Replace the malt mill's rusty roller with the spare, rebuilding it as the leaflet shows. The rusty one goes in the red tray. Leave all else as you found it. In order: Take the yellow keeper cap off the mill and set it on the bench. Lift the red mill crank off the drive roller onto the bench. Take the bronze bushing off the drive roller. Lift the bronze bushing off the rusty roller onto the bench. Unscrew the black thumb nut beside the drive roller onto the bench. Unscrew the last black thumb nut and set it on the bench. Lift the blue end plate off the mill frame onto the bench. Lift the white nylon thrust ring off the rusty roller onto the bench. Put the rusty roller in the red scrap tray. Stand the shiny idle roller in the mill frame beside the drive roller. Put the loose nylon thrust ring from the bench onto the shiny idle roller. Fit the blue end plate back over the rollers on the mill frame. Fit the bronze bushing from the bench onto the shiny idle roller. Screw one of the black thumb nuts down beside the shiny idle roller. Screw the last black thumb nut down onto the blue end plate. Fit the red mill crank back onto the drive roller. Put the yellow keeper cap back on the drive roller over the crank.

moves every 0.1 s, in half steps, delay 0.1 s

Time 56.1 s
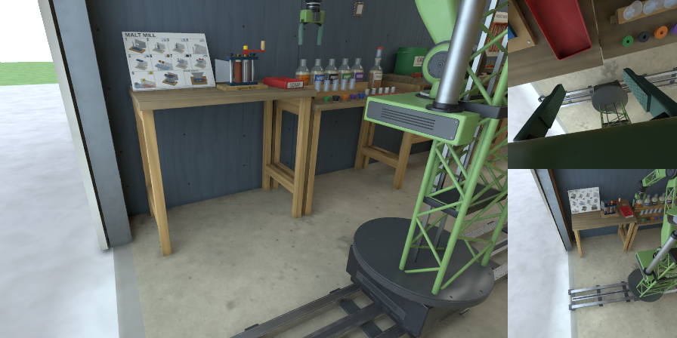C523 R568501644500600500589500545104e614363569

hold
B500500505
B500500519
B500500536
B500500550
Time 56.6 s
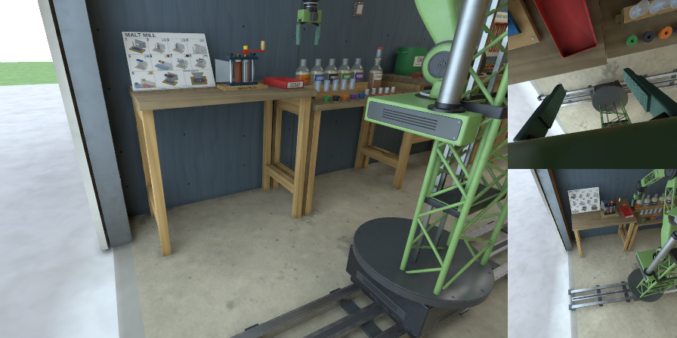C523 R562501640500600500587500549104e612363568

B500500559
B500500562
B500500559
B500500549
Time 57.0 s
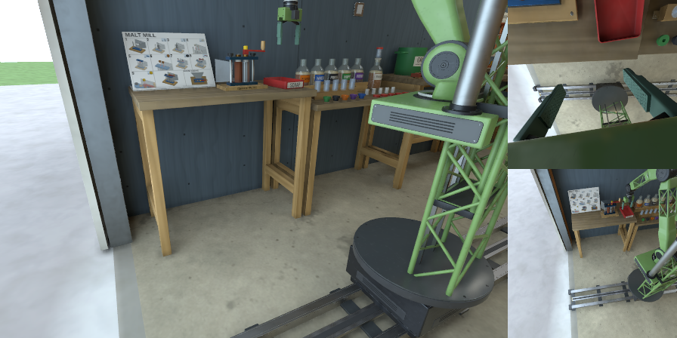C523 R535501619500600500577500564104e598363558

B500500534
B500500517
hold
hold
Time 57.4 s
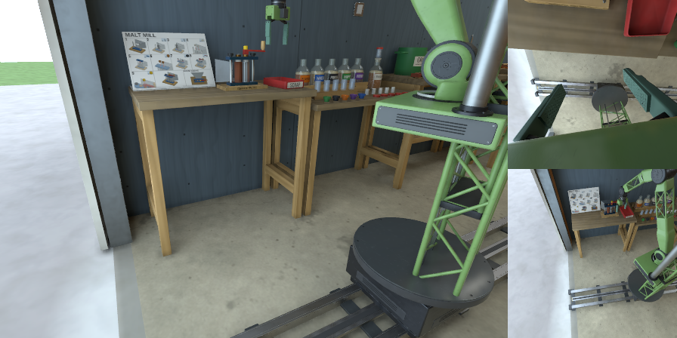C523 R524501607500600500571500570104e590363550

hold
hold
R500484500500492500476
R499466501500482500460
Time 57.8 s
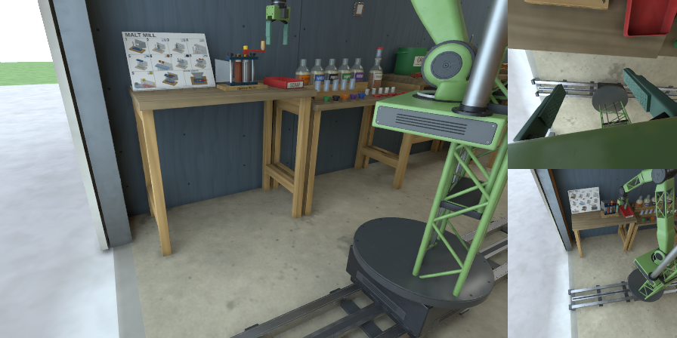C523 R524501608500600500571500571104e590363550

R496454504500474500460
R490454512500468500460
R478462526500464500460
R469476537500464500467
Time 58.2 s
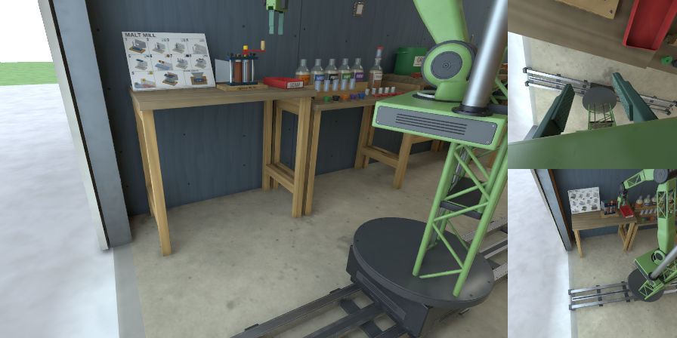C523 R522491610500600500554500584060e593361548

R460492548500464500500
R455498552500464500500
R453500555500466500500
R453502555500464500500
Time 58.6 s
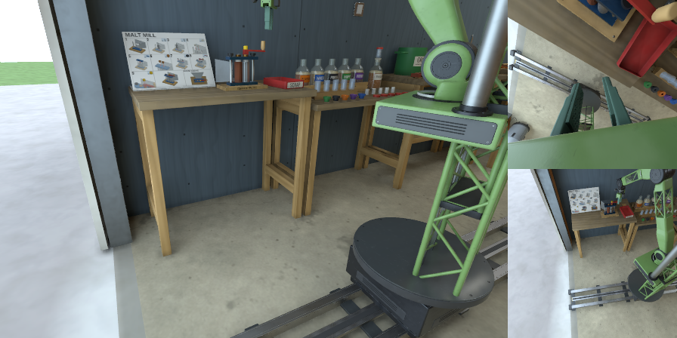C523 R513489621500600500528500596034e588365553

R453500555500464500500
R451500556501464501500
R453502555501464501500
R453502555500464500500
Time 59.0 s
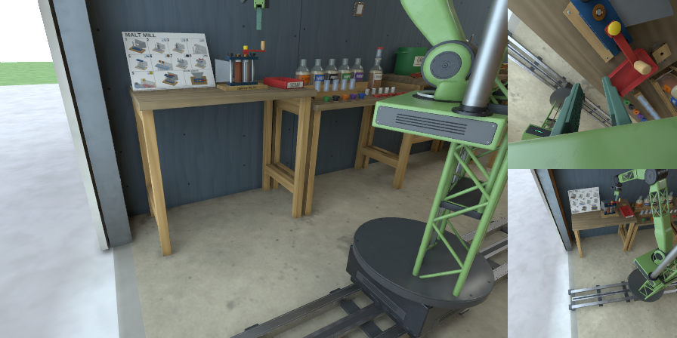C523 R503489633500600500501500600034e580373562

R451500556500464500500
R454502553501466501500
R460508548501466501500
R466514540501466501500
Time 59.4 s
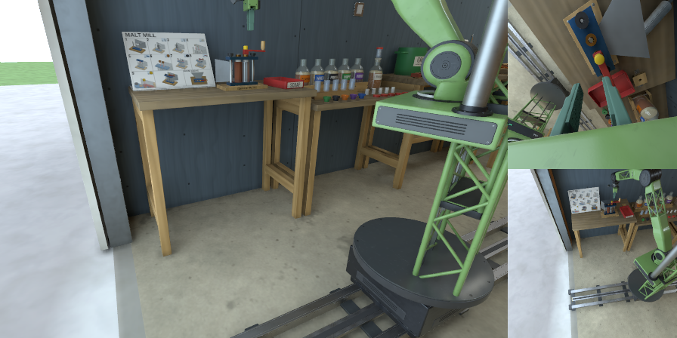C523 R492489645500600500474500596034e572382571

R479522525500474500500
R493522510500484500500
R499518501501490501500
R500510500
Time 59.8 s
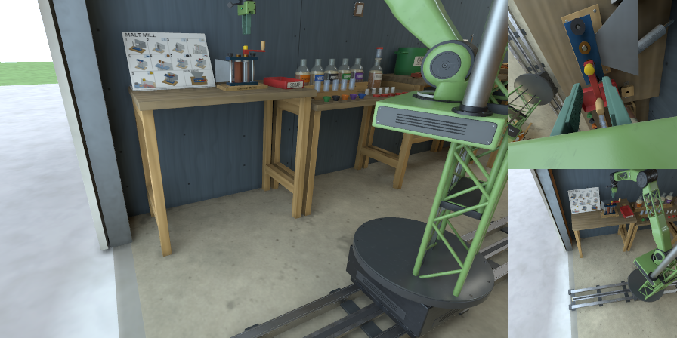C523 R488494650500600499457501590034e567388576

hold
hold
hold
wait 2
R495516491
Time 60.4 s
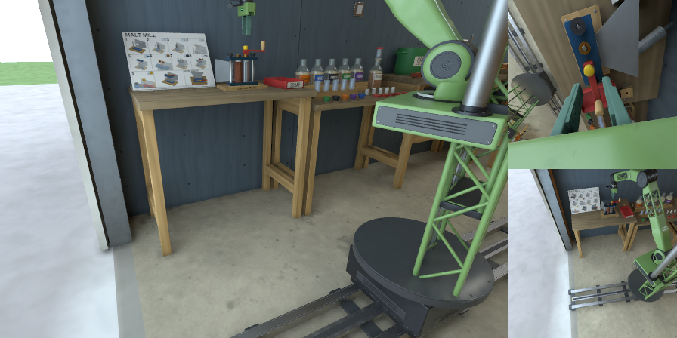C523 R488494650500600500456500590034e567388576

R489534483
R491556487
R497566494
R499558499
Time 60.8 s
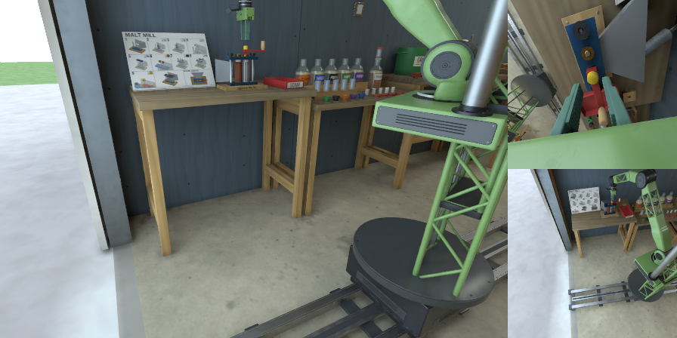C523 R487501647500600500456500590034e565390576

R499538499
R500516500
R500504500
hold
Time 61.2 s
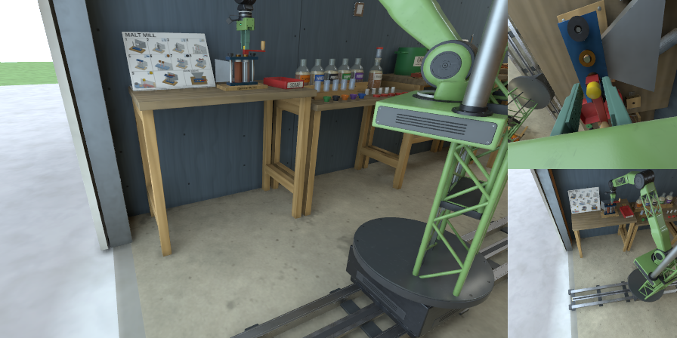C523 R487511647500600500456500590034e562393578

hold
R500500500500500500466
hold
hold
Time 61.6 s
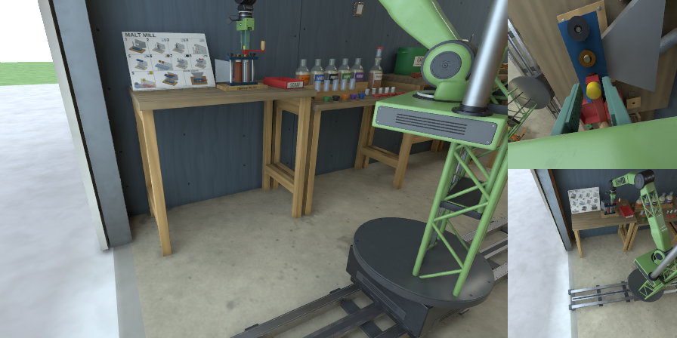C523 R487511647500600500456500590033e562393578

hold
hold
hold
R500498500
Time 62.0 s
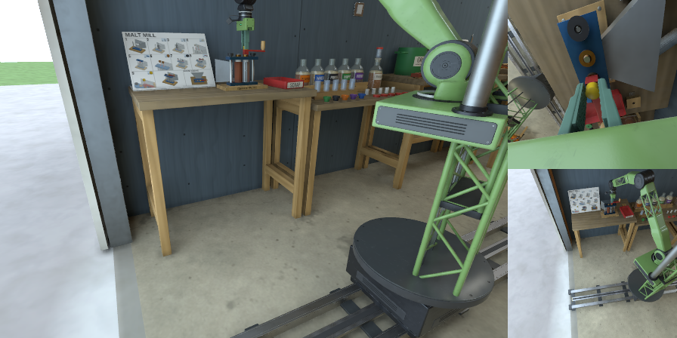C523 R487511647500600500456500590021e562393578

R500488500
R500476500
R500466497
R500464492
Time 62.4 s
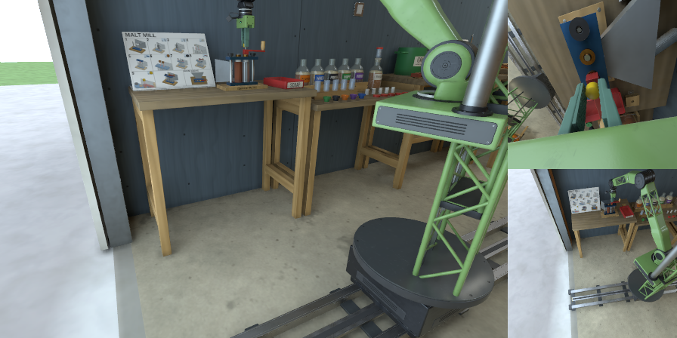C523 R487507647500600500456500590021e563392577

R503468462
R501478431
R502494411
R505514405499500499500
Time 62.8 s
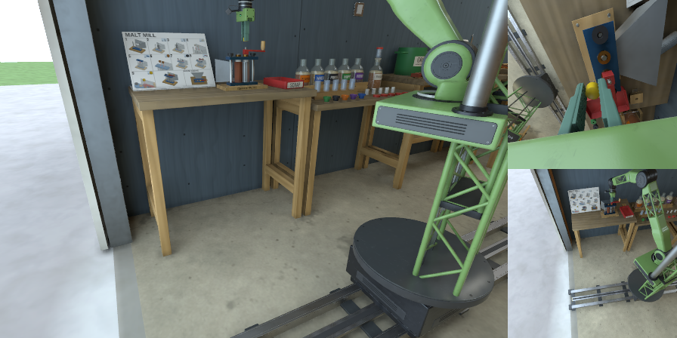C523 R487501636500600500456499590021e566386571

R502530405
R502542411
R502556422
R503570432
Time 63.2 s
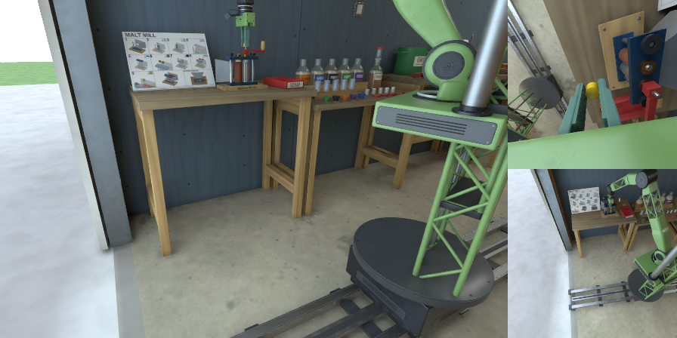C523 R488509616500600500456500590021e565380560

R502584446
R500590459
R500594473
R501598483
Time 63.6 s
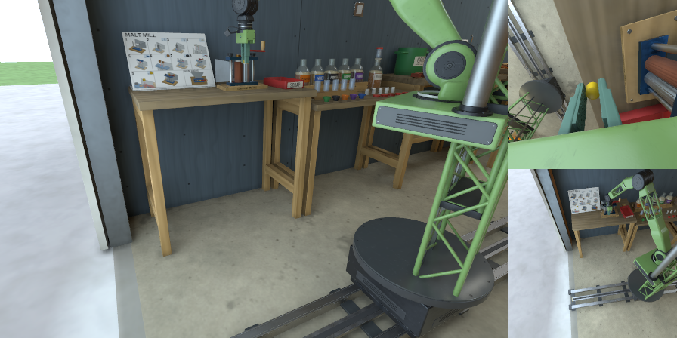C523 R488528605500600500456500590021e559384558

R500598492
R500596494
R499584499
R500564500
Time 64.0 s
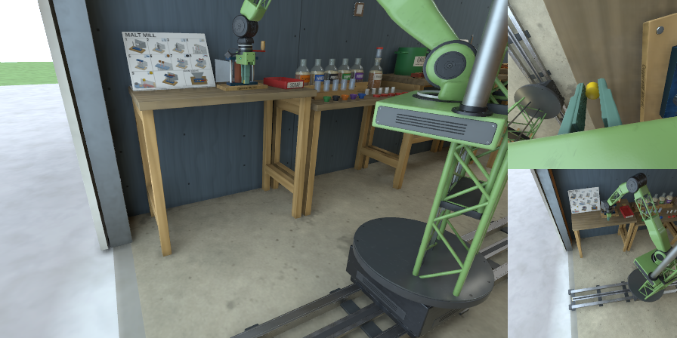C523 R488549603500600500456501590021e549394563

R501544501
R500528500
R500512500
R500502500
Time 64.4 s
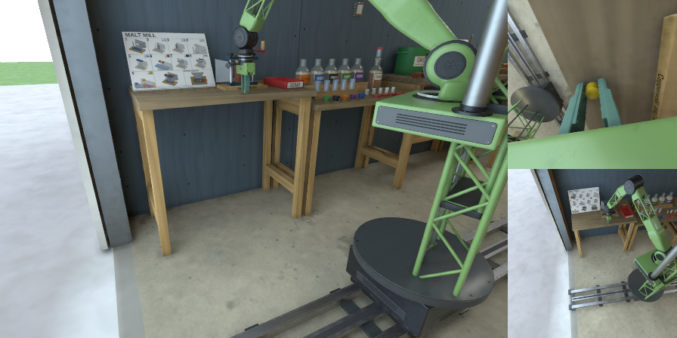C523 R488558603500600500456500590021e544400566

hold
hold
R500500500500500500513
hold
hold
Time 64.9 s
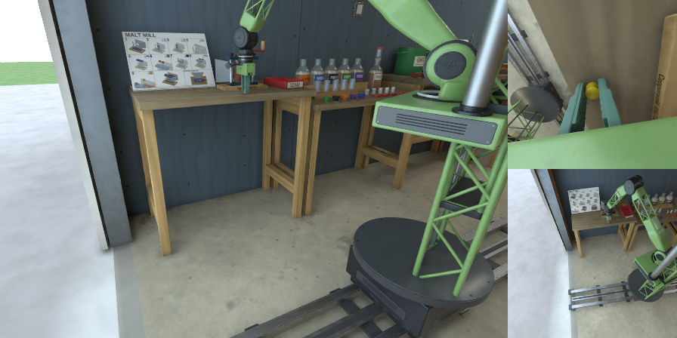C523 R488558603500600500456500590024e544401566

hold
R500498500
R500478500
R500450500
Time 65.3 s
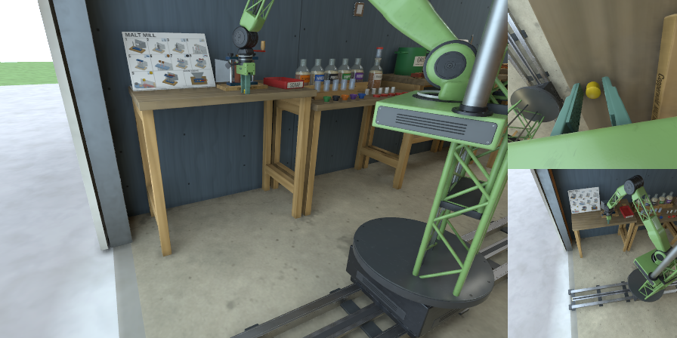C523 R488558603500600500456500590034e544400566

R500422500
R499406501
R500398506
R500396511
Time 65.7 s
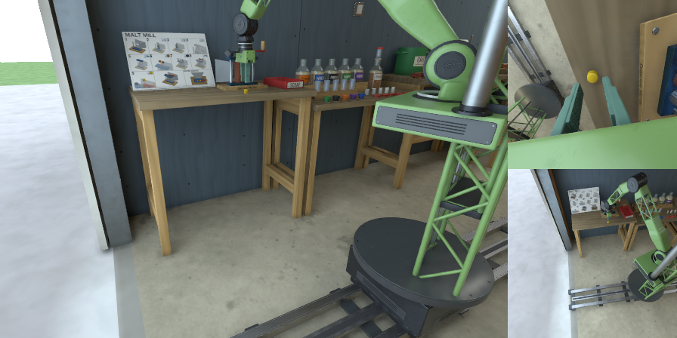C523 R488542603500600500456500590034e551391562

R499398523499500501500
R500400533
R499410550
R498420562500500503500
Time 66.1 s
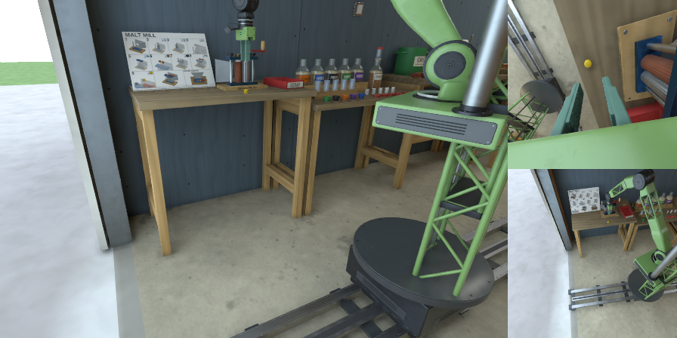C523 R488519608499600499456500590034e562382558

R497434576
R498446589
R496466599
R496482602
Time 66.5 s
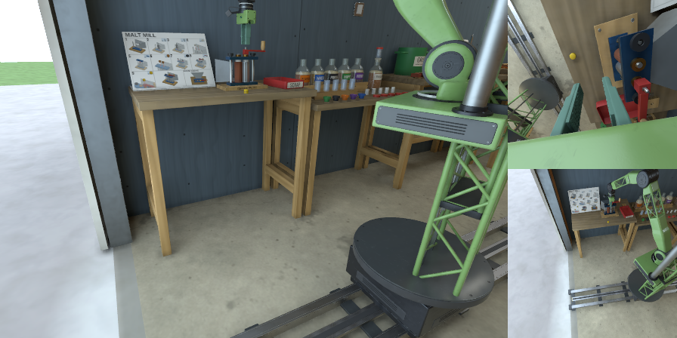C523 R487504624498600499456500590034e567381563

R496506596499500501500
R497532582
R498552548501500501500
R499560514
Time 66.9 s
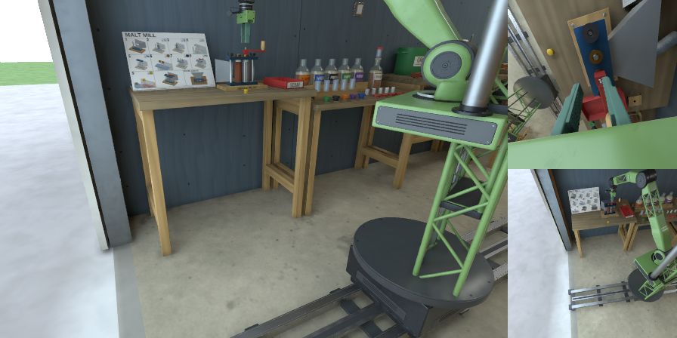C523 R487504645498600498456501590034e565390576

R500552500
R500536500
R500518497
hold
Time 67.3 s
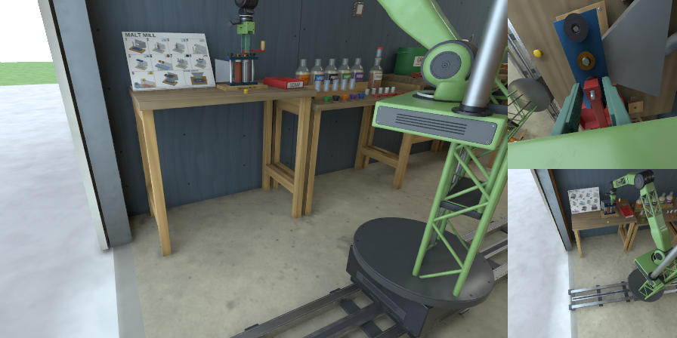C523 R487515647497600499456500590034e562394580

R500500500
hold
R500500500500500500466
hold
hold
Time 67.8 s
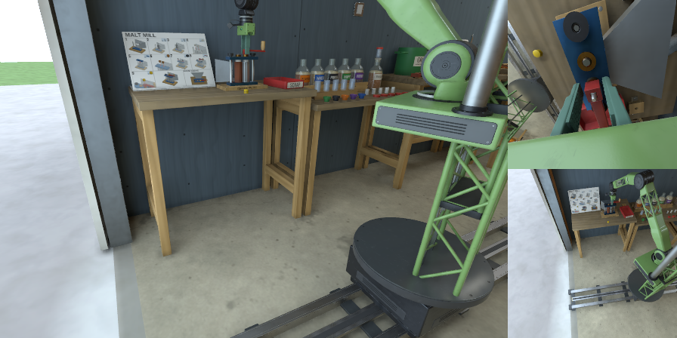C523 R487516647497600499456500590033e562394580

hold
R500500500
hold
hold
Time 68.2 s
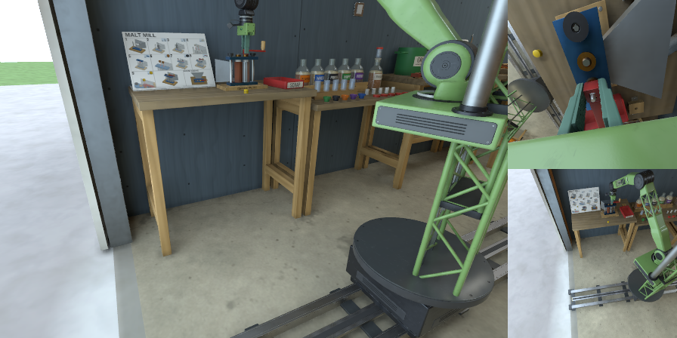C523 R487516647497600499456500590022e562394580

R500496500502500496500
R500490500503500494500
R501472499502500496500
R501448499
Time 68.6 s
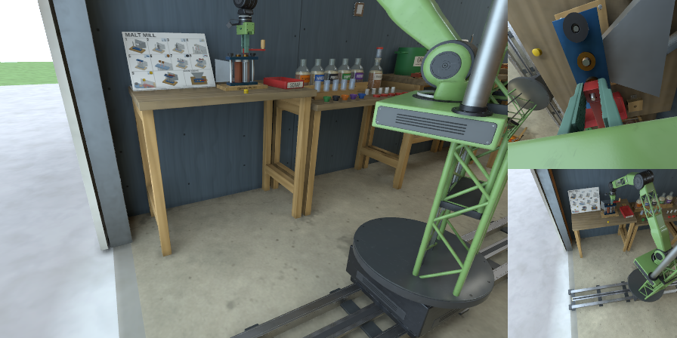C523 R487514647500600500456500590021e561394579

R503426492
R507416478499500501500
R518436446498500504500
R529468419498500504500
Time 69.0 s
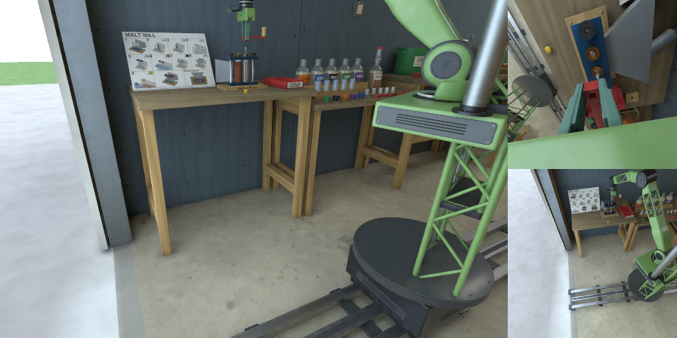C523 R488499643499600499456500590021e566388575

R534488404498500504500
R537500401497500503500
R536516404497500503500
R530534412496500504500
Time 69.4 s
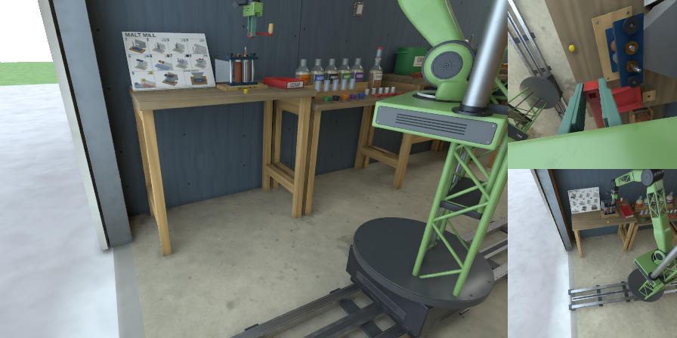C523 R496497622495600498456499590021e574375561

R523562433496500504500
R514586457497498503500
R505600479498500504500
R500604494498500504500
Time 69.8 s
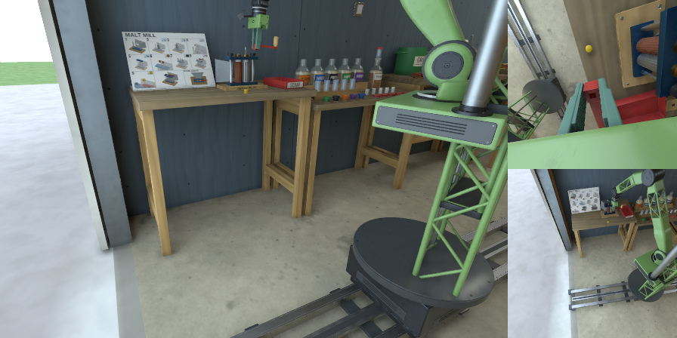C523 R500513609492600496456500590021e575373557

R499604501498500504500
R500604500497500503500
R500602500498500504500
R499602501498500504500
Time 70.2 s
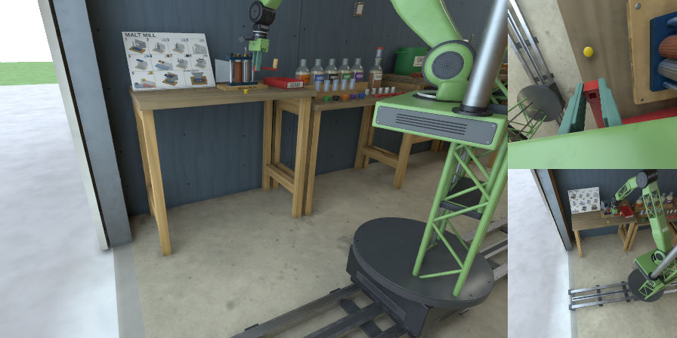C523 R500536609489599494456500590021e566383565

R500588500
R500572500
R501548499
R500528500
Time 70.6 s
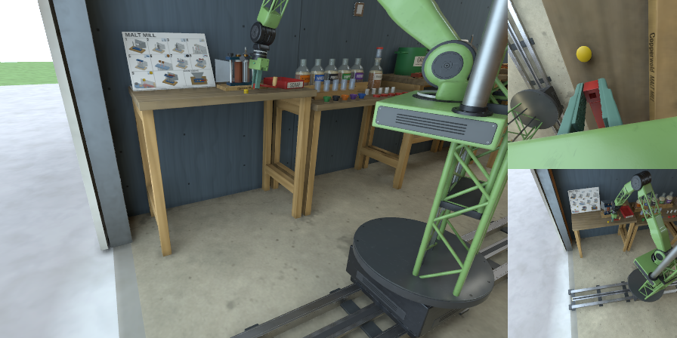C523 R499555609487599493456500590021e557394573

R500512500
hold
hold
R500500500500500500513
hold
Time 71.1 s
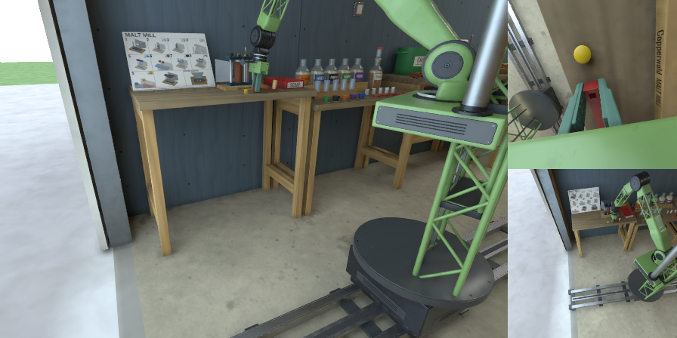C523 R500557609487599493456500590021e555396574

hold
hold
R500488500
R500464500
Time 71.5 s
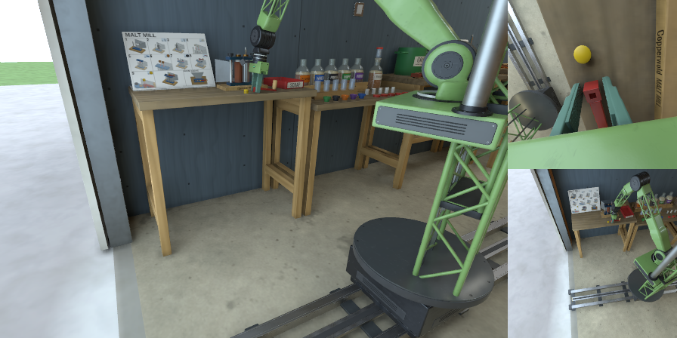C523 R500557609487599493456500590035e555396574

R500434500
R500414500501500499500
R500402503502500496500
R500396508502500496500
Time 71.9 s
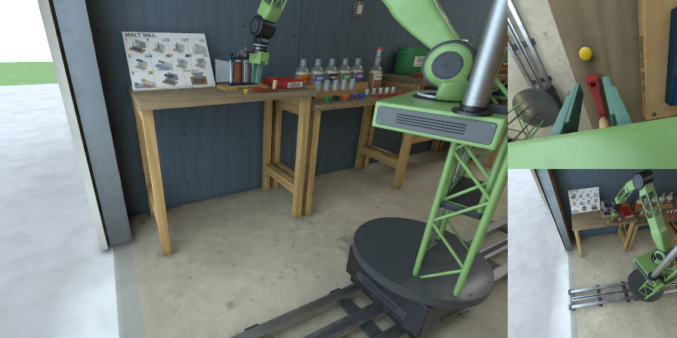C523 R499544609488599494456500590035e561388569

R496398517502500496500
R493400525503500494500
R487406539503500494503
R482412552502500493503
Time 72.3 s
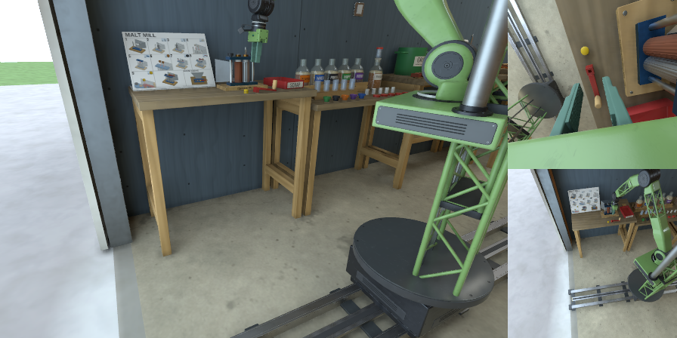C523 R499521612491600496456500590035e570378562

R476426568502500493503
R471442581503500494500
R468460592503500494500
R465478598503500494500
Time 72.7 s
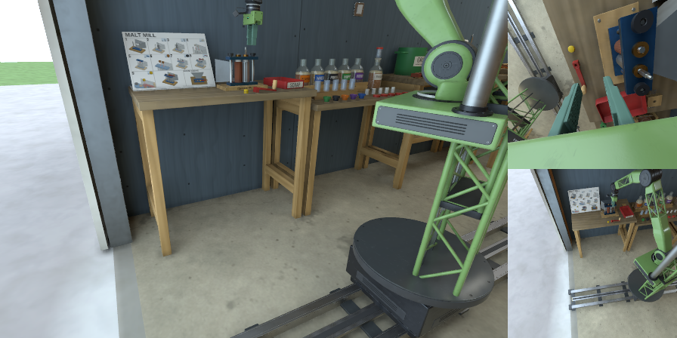C523 R494504627496600498456500590038e571379565

R470508588503500494500
R479542566503500497500
R486562540503500497500
R494572517
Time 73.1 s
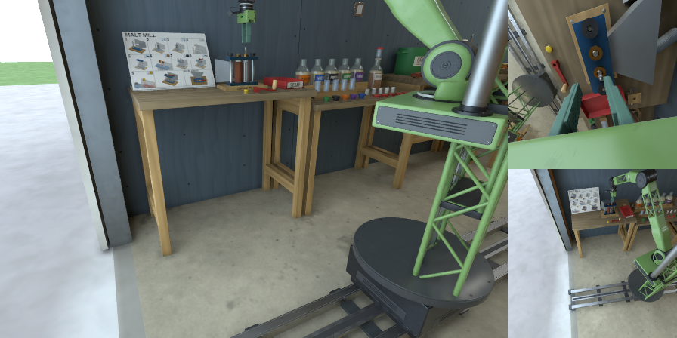C523 R488504645500600499456501590038e565389576

R499562501
R499544499
R499528499
hold
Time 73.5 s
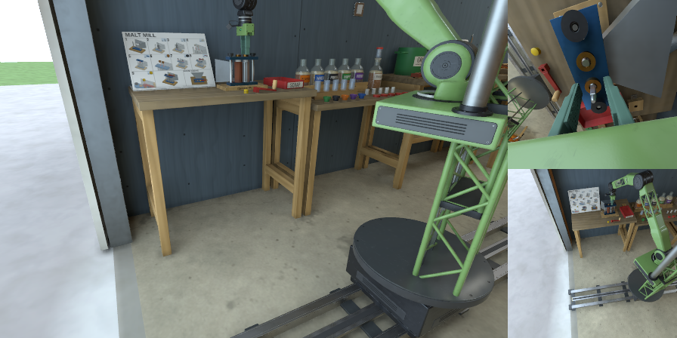C523 R487517647501600500456500590038e560395580

hold
R500502500
hold
R500502500500500500490
R500502500500500500490
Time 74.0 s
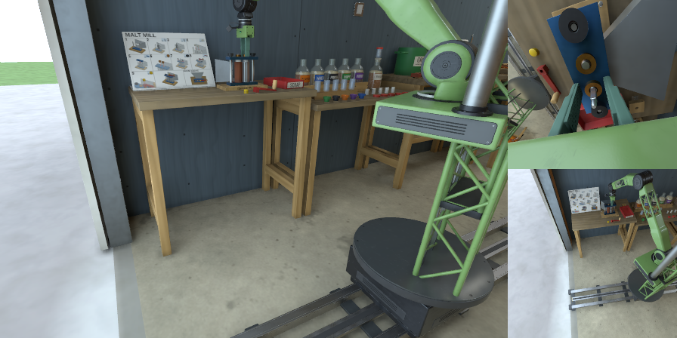C523 R487519647500600500456500590037e560396580

R500502500500500500490
R500500500500500500472
hold
hold
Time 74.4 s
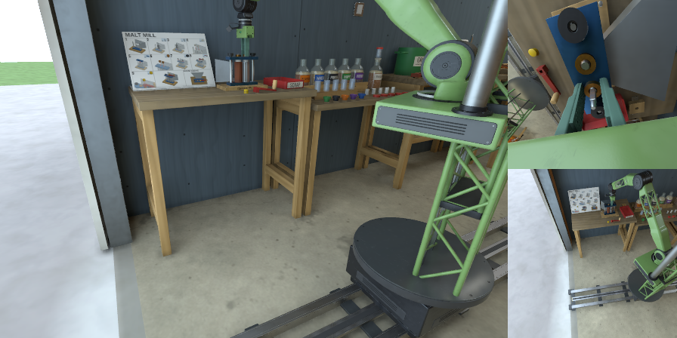C523 R487519647500600500456500590026e560396580

hold
hold
R500492500
R500482500
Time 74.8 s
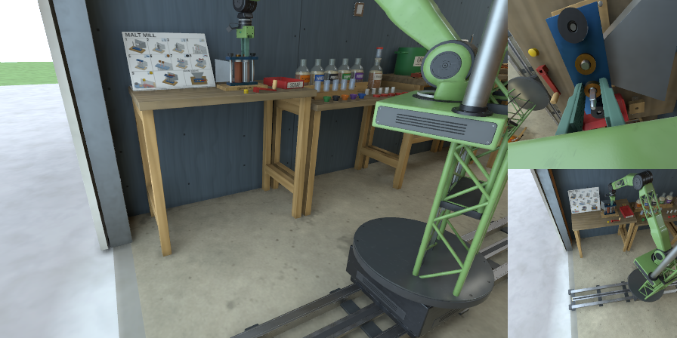C523 R487519647500600500456500590025e560396580

R501464499
R501448499
R501432499
R501420499
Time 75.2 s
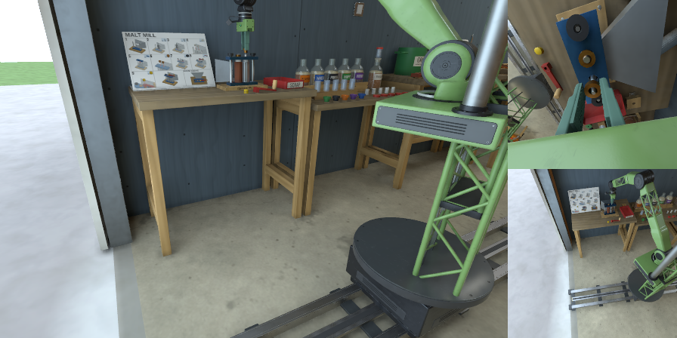C523 R487510647500600500456500590025e562393578

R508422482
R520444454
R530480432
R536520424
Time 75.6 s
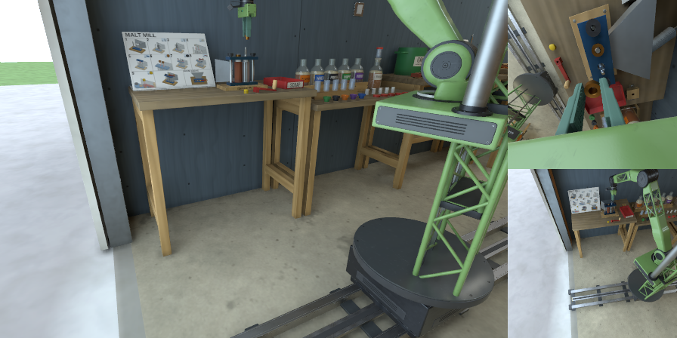C523 R490496640500600500456500590025e567385572

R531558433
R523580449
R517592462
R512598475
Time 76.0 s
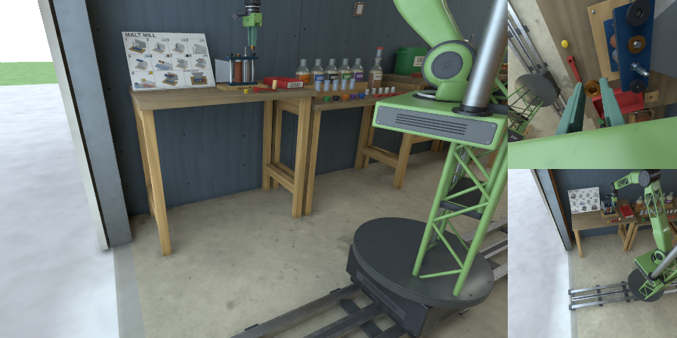C523 R496510627500600500456500590020e570380565

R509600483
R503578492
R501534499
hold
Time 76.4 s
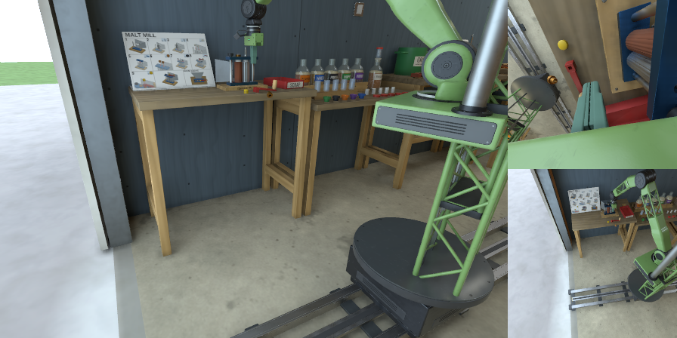C523 R498528623501600500456500590000e564386569

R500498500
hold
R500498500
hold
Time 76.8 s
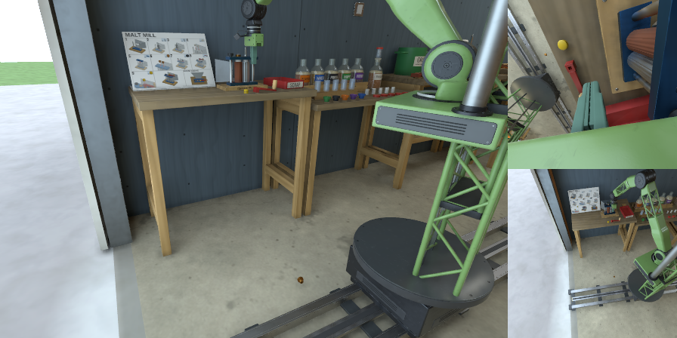C523 R498528623501600500456500590000e563386569

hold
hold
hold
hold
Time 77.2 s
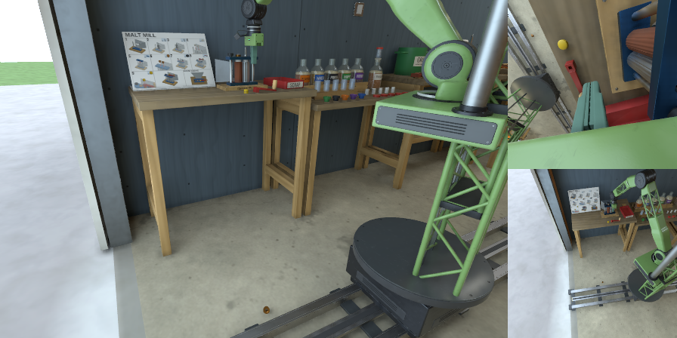C523 R498528623500600500456500590000e563386569

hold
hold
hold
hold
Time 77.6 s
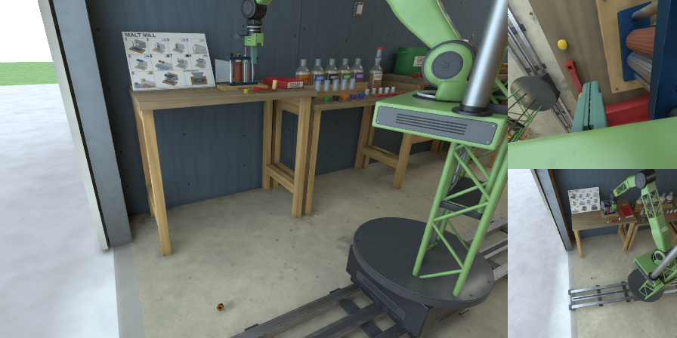C523 R498528623500600500456500590000e563386569

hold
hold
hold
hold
